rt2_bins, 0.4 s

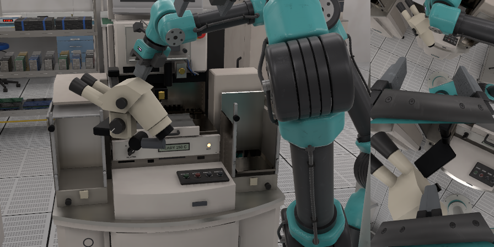R 631 101 1245, 48 9 -87, -4 -99 -12, 0. L 332 205 1457, 64 -27 -71, -42 -91 -4, 94. Camera -354 1081 1557, 61 -73 -32, -77 -64 0

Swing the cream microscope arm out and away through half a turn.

0 166 176 125 158 138 80 255 128 128 128 128 128 128 0
